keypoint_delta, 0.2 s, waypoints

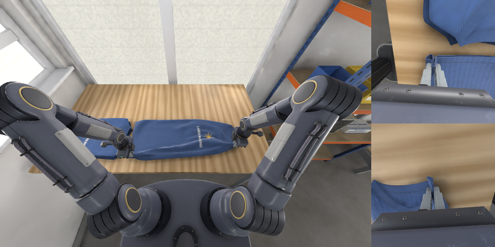R 304 726 357, 0 100 0, 0 0 -100, 5. L -318 726 295, 0 100 0, 0 0 100, 8. Base. Head 0 54. Camera 754, 0 81 58, 100 0 0

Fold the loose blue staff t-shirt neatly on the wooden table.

R501481500500499495500499505 L500481500500499495500499504 B500500500 E500500
